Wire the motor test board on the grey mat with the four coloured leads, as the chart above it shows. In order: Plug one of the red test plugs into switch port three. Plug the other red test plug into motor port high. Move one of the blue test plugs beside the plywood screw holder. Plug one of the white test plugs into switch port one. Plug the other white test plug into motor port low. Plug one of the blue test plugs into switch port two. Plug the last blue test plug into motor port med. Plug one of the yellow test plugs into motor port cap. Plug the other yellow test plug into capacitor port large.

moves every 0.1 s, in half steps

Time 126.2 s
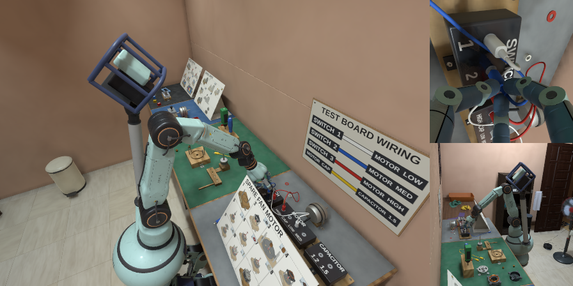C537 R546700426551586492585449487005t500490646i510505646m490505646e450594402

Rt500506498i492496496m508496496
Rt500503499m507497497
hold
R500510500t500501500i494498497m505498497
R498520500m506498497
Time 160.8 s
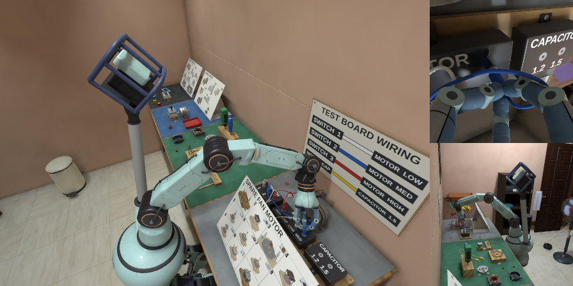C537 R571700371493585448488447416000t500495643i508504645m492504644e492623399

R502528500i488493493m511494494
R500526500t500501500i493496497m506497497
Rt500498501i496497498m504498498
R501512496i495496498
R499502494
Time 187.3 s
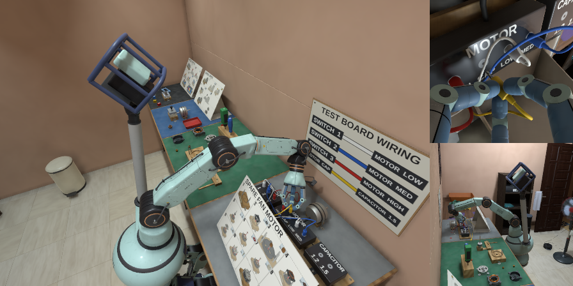C537 R564696393477572435474431432007t500489643i512504644m489504644e496631412

R500518500
R500518500t500499501
R500514498
R500508488
R497502477
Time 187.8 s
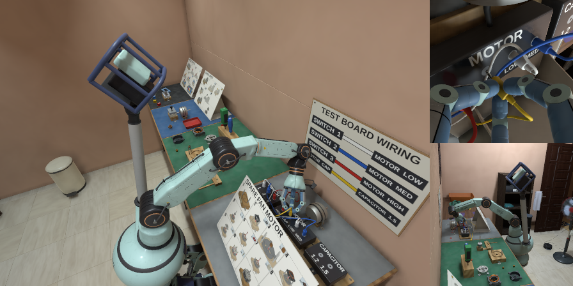C537 R564700391477572435474431432008t500488644i512504644m489504644e497632411

R492500471
R490500470m516499492
R490500470i484499492
R491500475t500501500
R494500485
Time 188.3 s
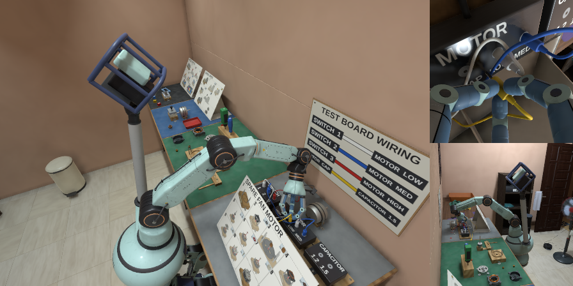C537 R561700384477572435474431432008t500489644i512505644m489504644e495628408

R499498496i484498492
R505492511
R507488521t500500499
R510488530
R512488532
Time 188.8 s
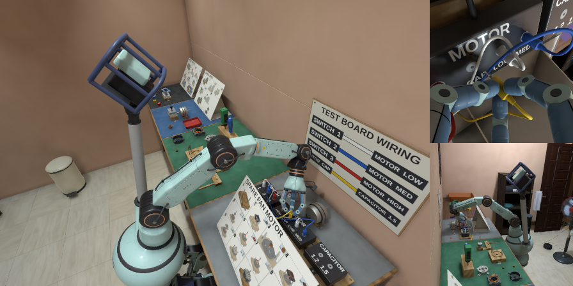C537 R562698387477572435474431432008t500488644i512505644m488504644e496629409

R509494525
R504498515t500505497i489496494m512495493
R503500508
Rt500504498
R500500500i488497494m513497493
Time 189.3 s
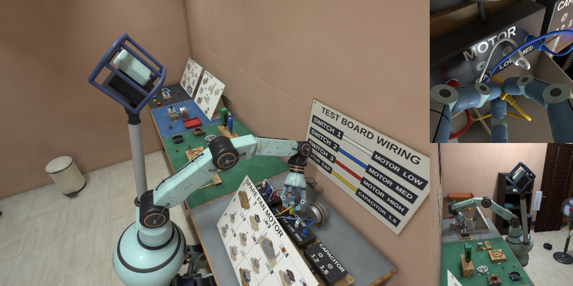C537 R564697391477572435474431432006t500491642i512504644m488503644e497631411

Rt500502500
hold
hold
R500508502m514498493
R500514502i487497494
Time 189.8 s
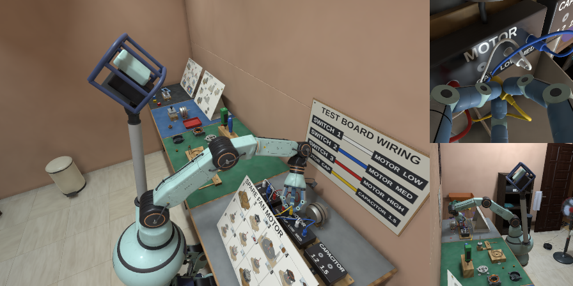C537 R564698391477572435474431432006t500491643i512504644m488504644e497631411

R502514502
R500510500t500501499
R499506496
R499502494i486498493m514498493
R499500492
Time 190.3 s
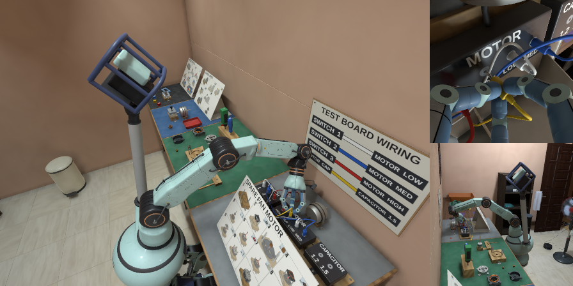C537 R564700391477572435474431432006t500491642i512504644m488504644e497632411

R497500490
R496500487
R496500487
R496500487
R498500486m515498493
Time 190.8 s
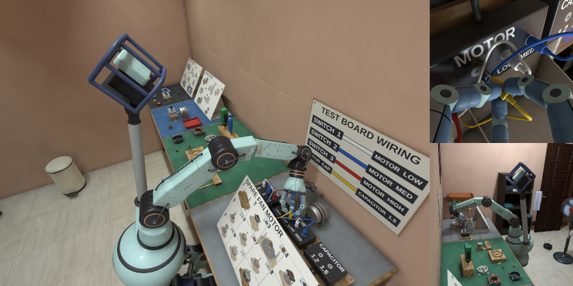C537 R563700387477572435474431432006t500491642i512504644m488504644e496630410

R498500488
R497500490i486498493
hold
Rt500500501
R500500500m516499492
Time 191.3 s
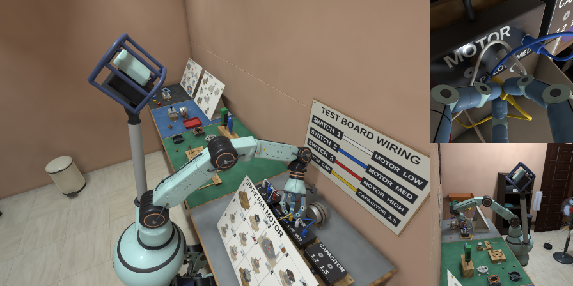C537 R562700386477572435475431432006t500491643i512505644m488504644e496629409

Ri485498492
hold
R500498500
R499488504m516498492
R497476506
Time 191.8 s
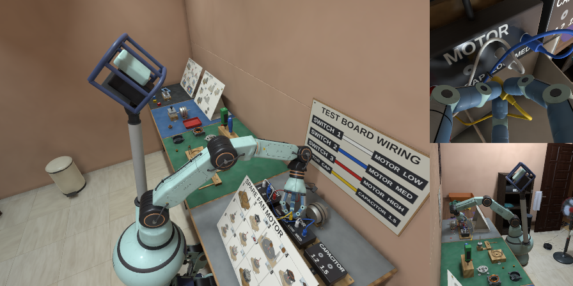C537 R562698386477572435474431432006t500491643i512505644m488504644e496629409

R487474506500488500500t500499500
R473480507500474500500
R465482505500466498500
R463484503500464498500
R464492511500468500500t500505498i487495494m514494493
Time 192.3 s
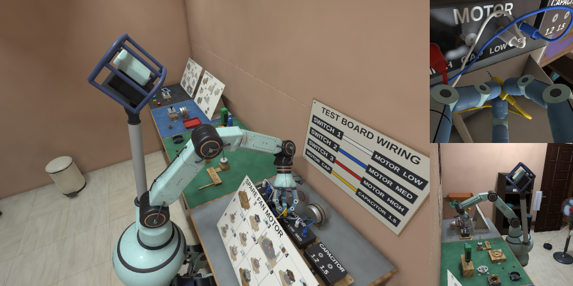C537 R556693387493572431490431428007t500490643i512505644m488504644e483615409

R465502520500472502500
R466508526500474500500
R468510526500476500500t500504498
R472520527502480500500i486495493
R476534525502488500500
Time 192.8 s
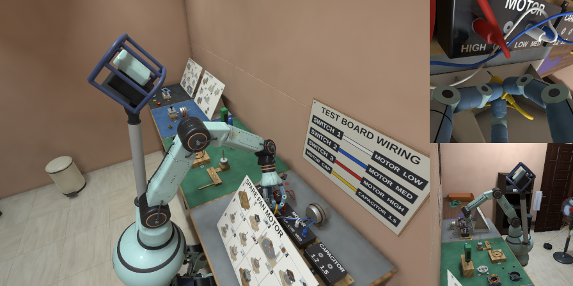C537 R547697394510573432509431428005t500492642i512503644m488503645e472606409

R486540516500494500500
R496538503
R502524488
R507508477
R504502472
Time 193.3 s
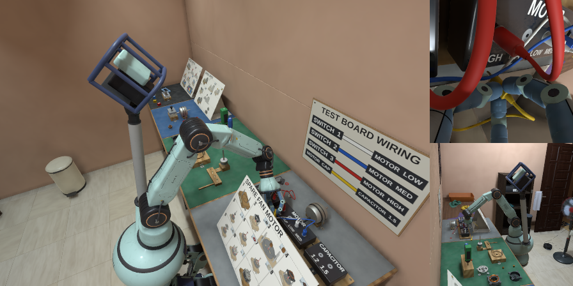C537 R547704393511572432510431428005t500492642i512503644m488503645e474608410

R498500469
R494500469
R492500471i486496493
R490500472
R490500472
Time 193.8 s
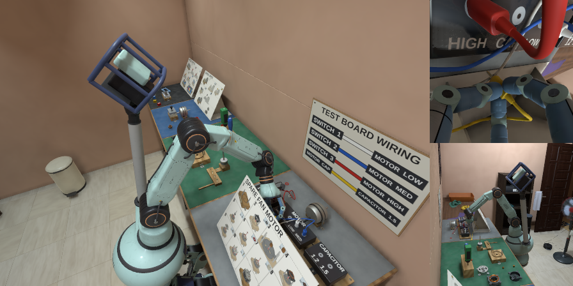C537 R545704385511572432510431428005t500492642i512503645m488503645e472606407

R494492487
R501480504
R512466514500502500500
R522458513500504500500
R519470509
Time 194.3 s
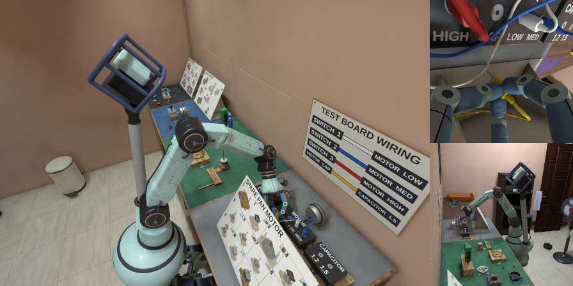C537 R547696386510573432509431428005t500492642i512503645m488503645e470604406

hold
hold
R500500500
hold
hold
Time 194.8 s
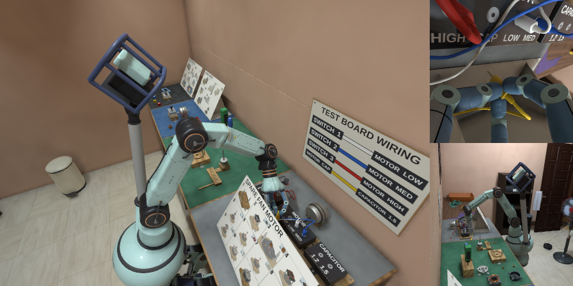C537 R547696386510572432509431428005t500492642i512503645m488503645e471605406

R509480495504506501500
R519462490508514501500
R532462490506524501500
R541472495502532500500
R546486504500536500500
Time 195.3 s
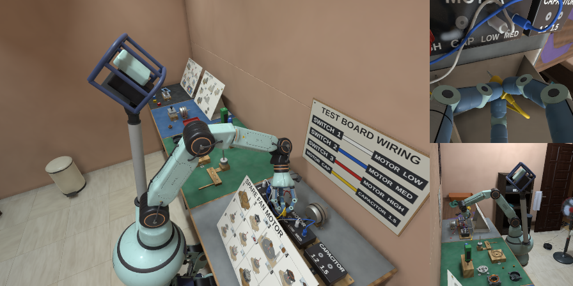C537 R555688385496575434493434425005t500493642i512503645m488503645e476609406

R543498510498536500500
R537510513498534500500
R532520516500532500500
R523530521500522500500
R515534522498512500500
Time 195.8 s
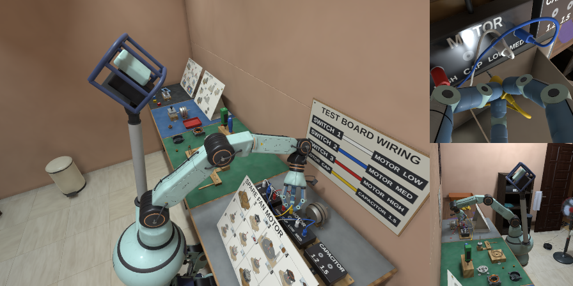C537 R563693389478575438474434430005t500493642i512503645m488503645e493625409

R508530517
R505524511500502500500m515496492
R501518504
R502512502
R500506500
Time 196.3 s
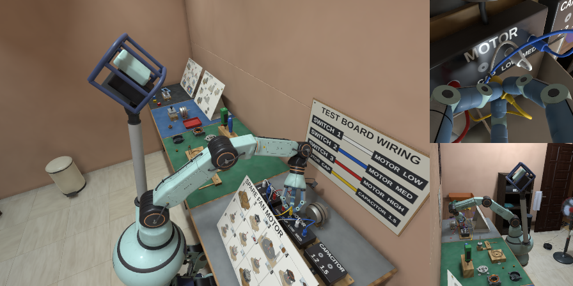C537 R564698391477575438472434431005t500493642i512503645m488503645e496630410

hold
hold
hold
R500504500
R500508500
R500510500
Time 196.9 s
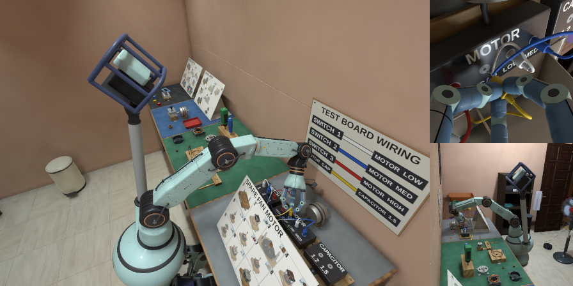C537 R564699391477575438472434430005t500493642i512503645m488503645e496630410

R500508500i486496492
R500508502
R500508502
R500504500
hold
hold
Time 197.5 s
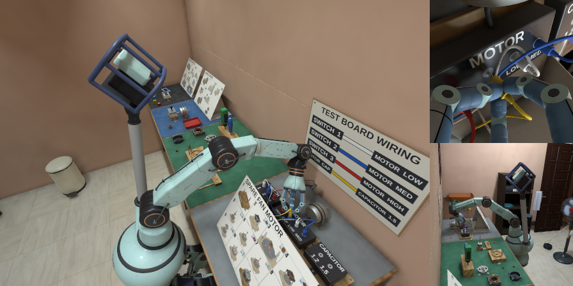C537 R564701391477575438472434430005t500493642i512503644m488503645e496630410

hold
R502506500
R502510500
R500512500t500503499
R500512500
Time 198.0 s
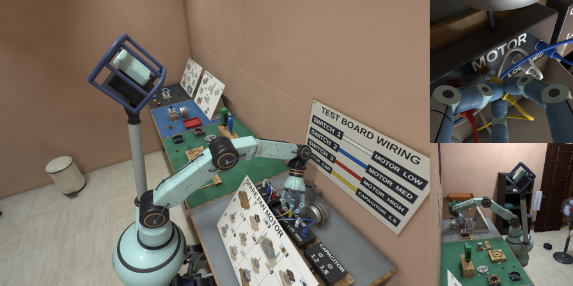C537 R564702391477575438472434430005t500493642i512504644m488504645e497631410

R500510500m514494492
hold
Ri485496492
hold
Rt500502499i489497494m511496494
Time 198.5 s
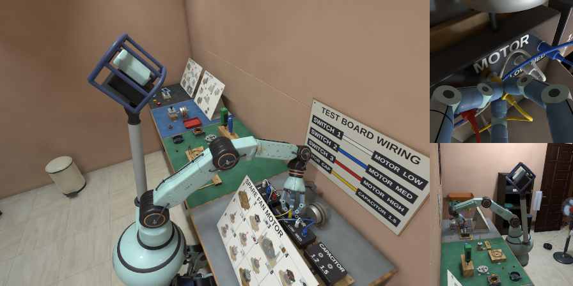C537 R564703391477575438472434430005t500493642i512504644m488503645e497631411

Rt500501499i496499498m504499498
Rt500499500i501500500m499501500
Rt500496500i503501500m497502500
hold
Ri502501500
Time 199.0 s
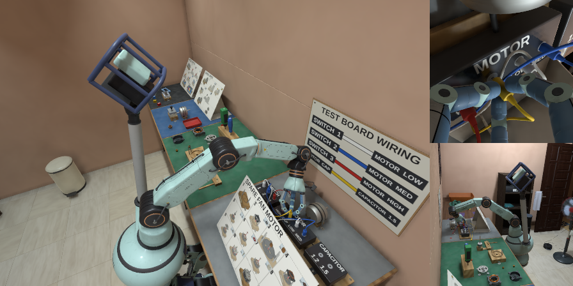C537 R564703391477575438472434430011t500490642i514505645m486505645e497631411

R500498500502500500500t500497501i501501500m499501500
R500492500510498497500t500495503i501503501m499503501
R500484498517498494500t500493503i501503501m498503501
R498478498521498493500t500494503i502503502m498503502
R498480500521496495500m499502501
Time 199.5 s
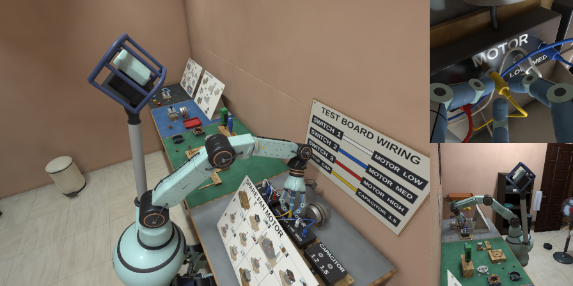C537 R564700391481583447471444422021t500482646i516508646m483508646e494626408

R500488500514498498500t500498501i501502501
Rm500501500
hold
R500500500t500504500i496498500m504498500
hold
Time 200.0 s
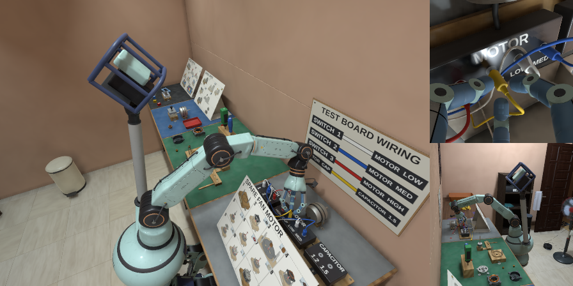C537 R564699391482585451471448420021t500482646i516510647m484509647e492624406

Rt500504500i495497500m504498500
Rt500504500i495497500m504498500
Rt500502499i497498498m503498498
Rt500506497i492495495m509495495
Rt500501500i497498499m503499499
